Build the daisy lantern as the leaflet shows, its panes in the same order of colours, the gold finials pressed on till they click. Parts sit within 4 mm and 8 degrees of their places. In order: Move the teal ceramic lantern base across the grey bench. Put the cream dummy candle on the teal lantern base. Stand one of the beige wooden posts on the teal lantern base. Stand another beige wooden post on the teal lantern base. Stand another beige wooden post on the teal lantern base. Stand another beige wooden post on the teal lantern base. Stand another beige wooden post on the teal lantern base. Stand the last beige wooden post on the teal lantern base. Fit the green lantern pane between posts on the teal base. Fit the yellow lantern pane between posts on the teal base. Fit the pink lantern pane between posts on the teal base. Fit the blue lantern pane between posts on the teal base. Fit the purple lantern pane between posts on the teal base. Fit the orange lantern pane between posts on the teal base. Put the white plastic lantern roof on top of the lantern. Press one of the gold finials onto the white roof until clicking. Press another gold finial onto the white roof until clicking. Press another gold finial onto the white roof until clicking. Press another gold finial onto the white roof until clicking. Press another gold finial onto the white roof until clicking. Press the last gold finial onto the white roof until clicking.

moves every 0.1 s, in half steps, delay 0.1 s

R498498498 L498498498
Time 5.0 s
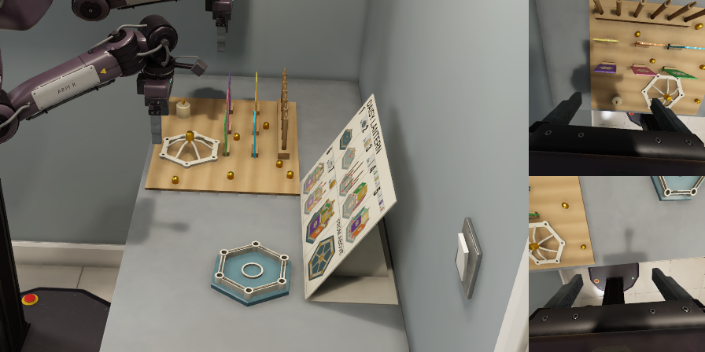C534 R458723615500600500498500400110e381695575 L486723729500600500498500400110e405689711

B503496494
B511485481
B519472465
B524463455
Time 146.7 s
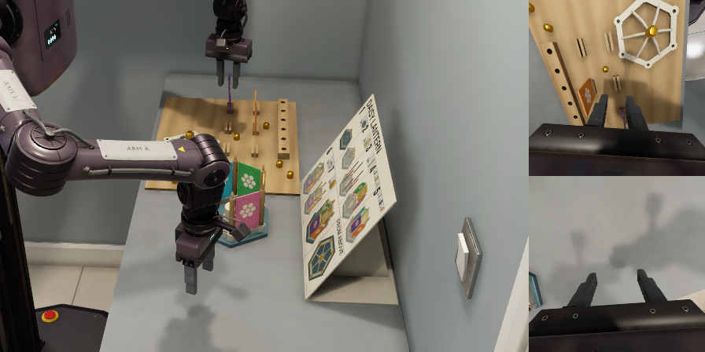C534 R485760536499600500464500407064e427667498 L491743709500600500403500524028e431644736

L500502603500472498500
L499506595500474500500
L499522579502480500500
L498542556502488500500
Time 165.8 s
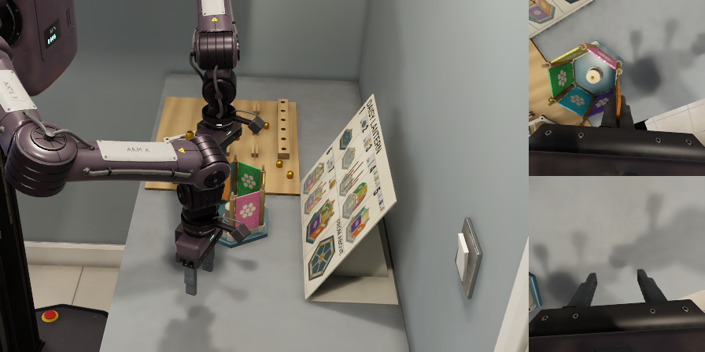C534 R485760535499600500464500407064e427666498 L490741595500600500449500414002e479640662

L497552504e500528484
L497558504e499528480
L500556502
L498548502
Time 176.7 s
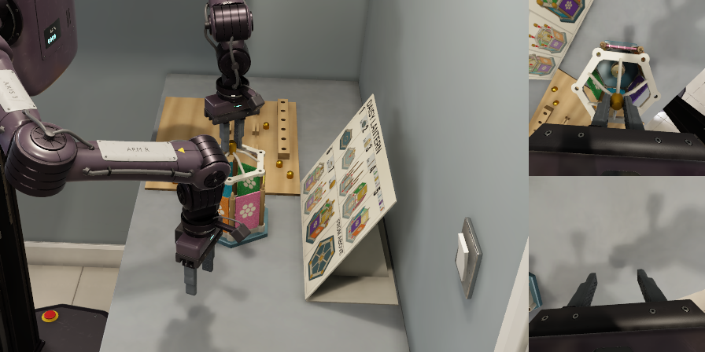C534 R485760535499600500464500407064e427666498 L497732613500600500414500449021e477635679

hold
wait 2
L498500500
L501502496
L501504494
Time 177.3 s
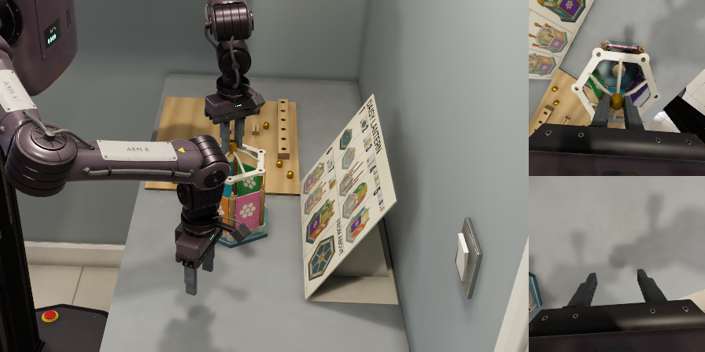C534 R485760535499600500464500407064e427666498 L497732613500600500414500449021e477635679

L501504492
L501504492
L501504492
L501502492
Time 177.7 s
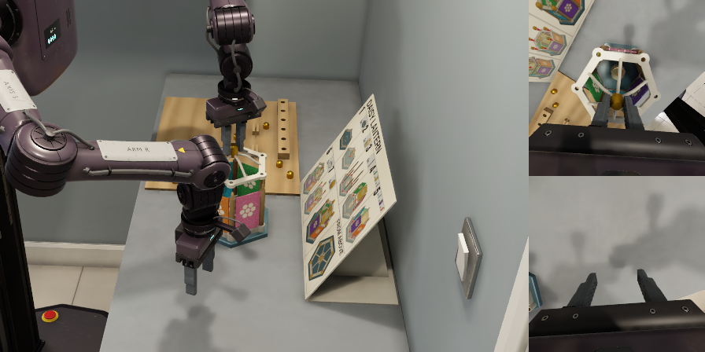C534 R485760535499600500464500407064e427666498 L498734611500600500414500449021e478636677

L501502492
L501504494
L500508500
L500508502
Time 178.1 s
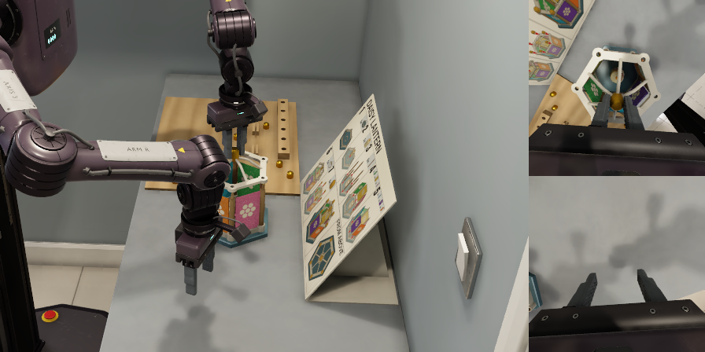C534 R485760535499600500464500407064e427666498 L499735609500600500414500449021e478637675

L498508502
L497508504
L497510504
L498510502
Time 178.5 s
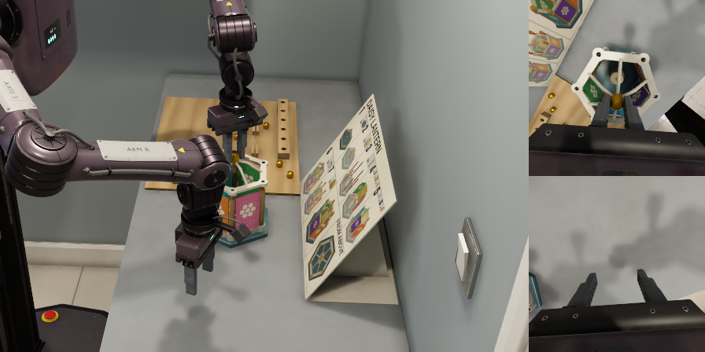C534 R485760535499600500464500407064e427666498 L499737610500600500414500449021e478638675

L498508502
L498508502
L498508502
L498506502
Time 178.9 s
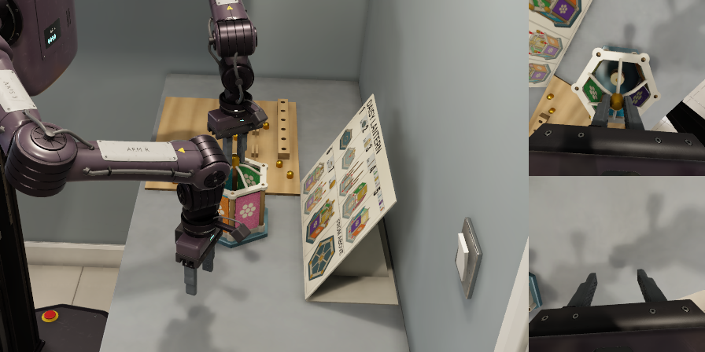C534 R485760535499600500464500407064e427666498 L499739610500600500414500449021e479640674

hold
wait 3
L498500502500500500513
hold
hold
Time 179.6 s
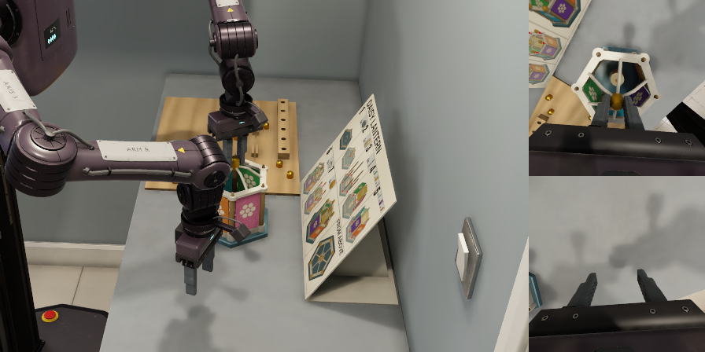C534 R485760535499600500464500407064e427666498 L499740609500600500414500449021e479640674

hold
hold
hold
L497484504e500484502
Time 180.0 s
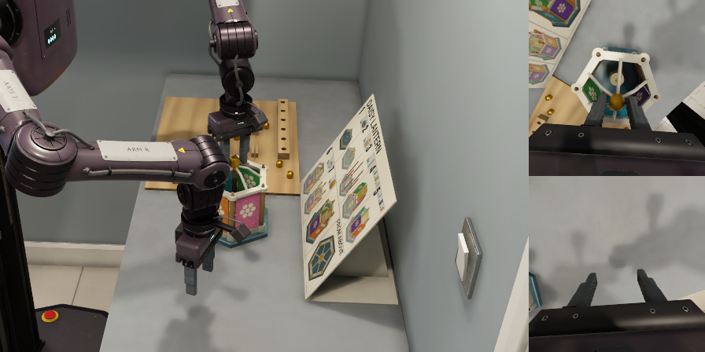C534 R485760535499600500464500407064e427666498 L499741609500600500414500449034e479640674

L497456508
L496450528497494495500
L492470559493484493500
L491502583491476493500
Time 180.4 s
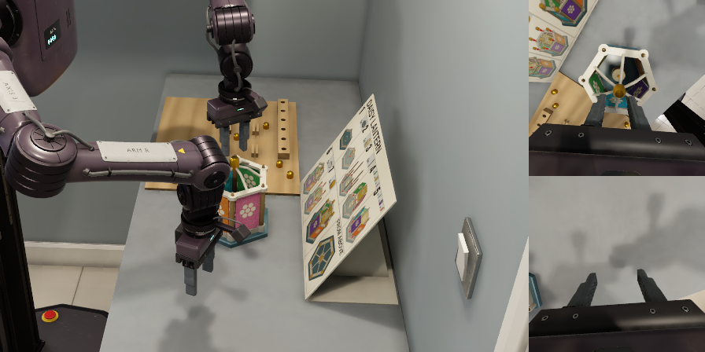C534 R485760535499600501464500407064e427667498 L498733613502600498416501446034e478636678

L490532589491474491500
L490552587491474491500e466526588
L491558583489472490500e461528581
L492564576489472490500
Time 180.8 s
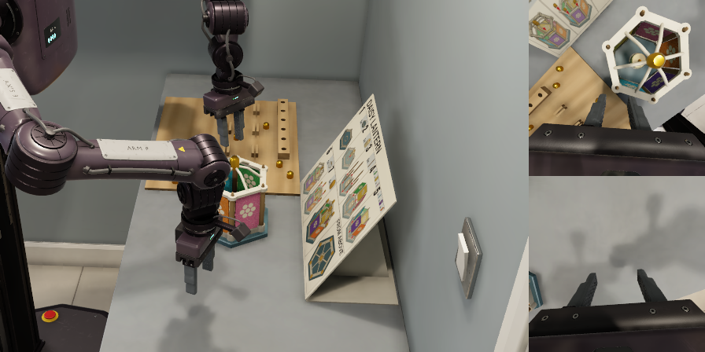C534 R485760536499600500464500407064e427666498 L496742635511599491431502428034e469640704

L491574563491474491500
L495574554491476491500
L496570546493478491500
L497560536495482493500e484528516
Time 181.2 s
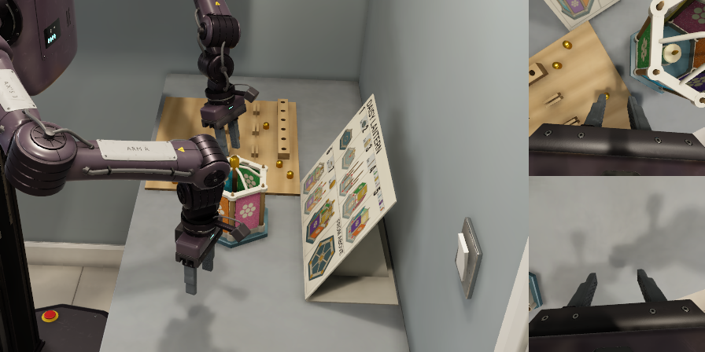C534 R485760536499600500464500407064e427667498 L495759647520597488445501416034e461649715

L496552526497490495500e493520505
L496540516496496497500e498516498
L497532508
L498520502
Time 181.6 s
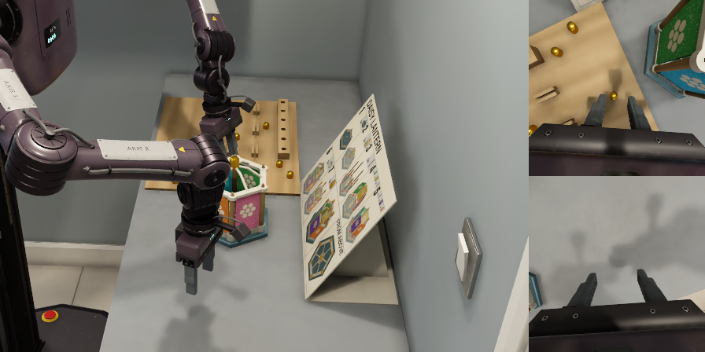C534 R485760535499600500464500407064e427666498 L495768651522597487450500414034e460653715

hold
hold
L498498500
hold
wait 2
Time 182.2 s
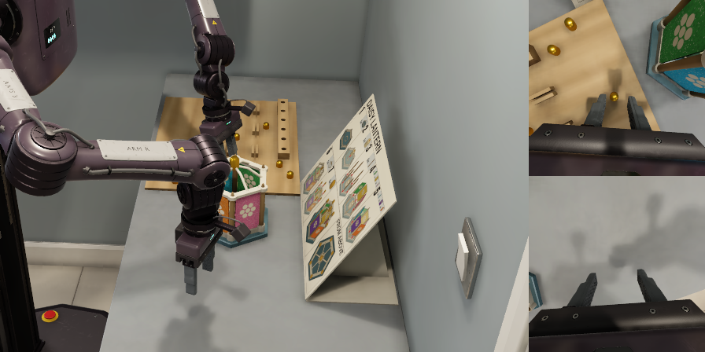C534 R485760536499600500464500407064e427666498 L495770651522597487450500414034e460653715

L498498498
hold
L498498498
hold
hold
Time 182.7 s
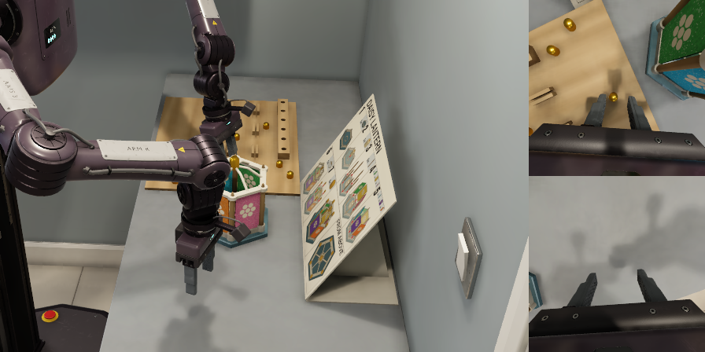C534 R485760535499600500464500407064e427666498 L495770651522597487450500414034e460653715

L499514504
L503530508500500498500
L501532506
L499524504
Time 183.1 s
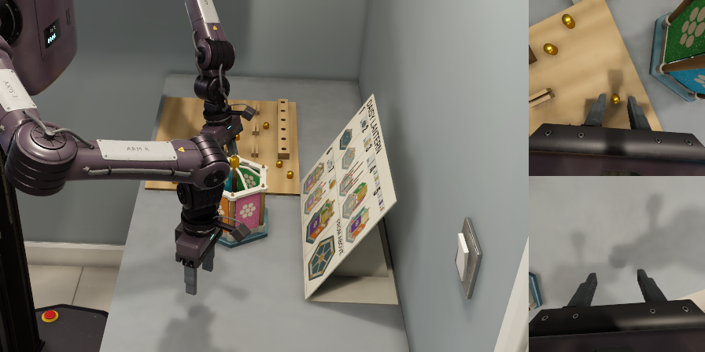C534 R485760535499600500464500407064e427666498 L496774652523597487450500414034e460655714

L498518502
L496516499
L498508500
hold
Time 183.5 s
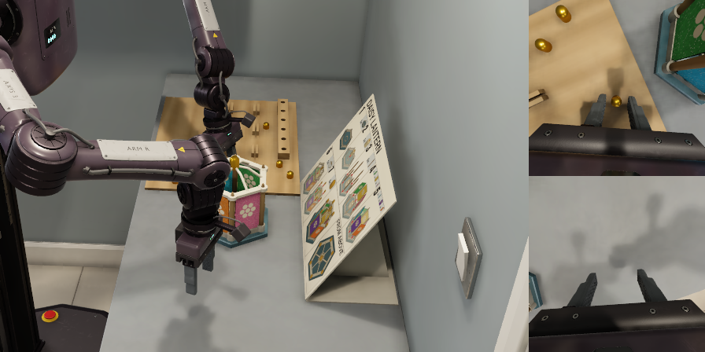C534 R485760536499600500464500407064e427666498 L496778652523597487449500414034e461658713

hold
L498498500500500500466
hold
hold
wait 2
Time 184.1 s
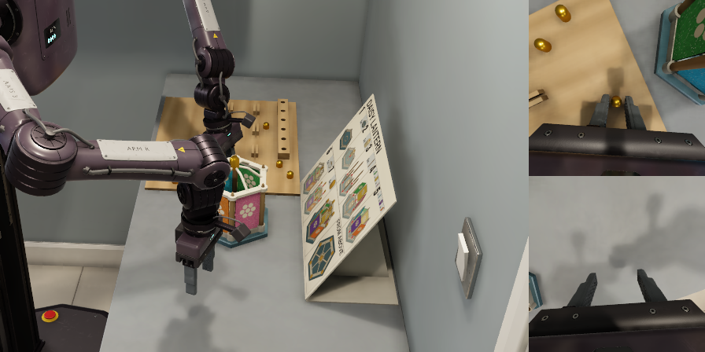C534 R485760535499600500464500407064e427666498 L496778652523597487450500414016e461658713

hold
L498494500
L499468496
L500438488e501470506
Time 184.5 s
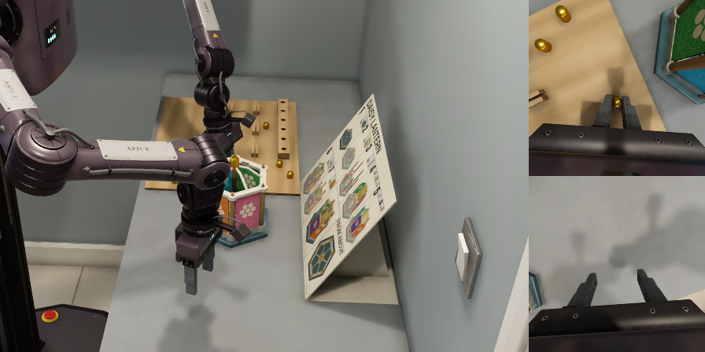C534 R485760535499600500464500407064e427666498 L496777652523597487449500414015e461658713

L500416472500498500500e508460499
L500408458
L501404450502496500500
L502406444
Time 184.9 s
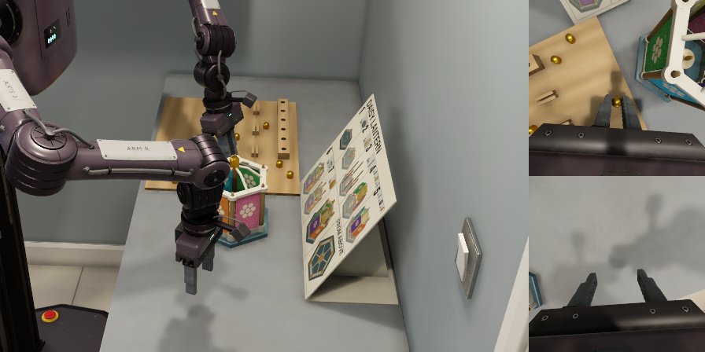C534 R485760536499600500464500407064e427667498 L496759645523596487451500413015e461650714

L500412437500498500500
L501420432500498500500e537468453
L502428424500496500500e543466435
L502438413
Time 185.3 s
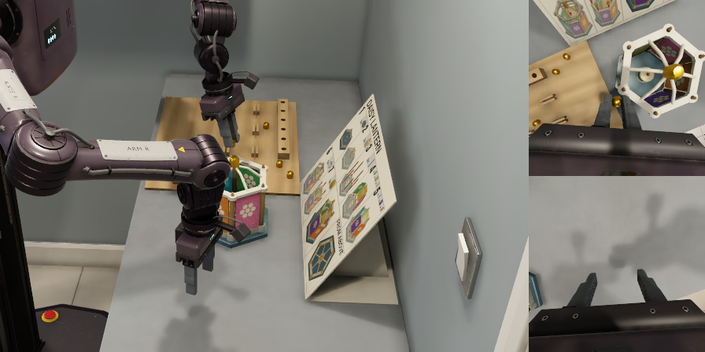C534 R485760536499600500464500407064e427667498 L497740631523596488453500412015e467644707

L503454406500498500500
L503468402500498500500
L502486399500498500500e532498399
L501506403500496500500e524506400
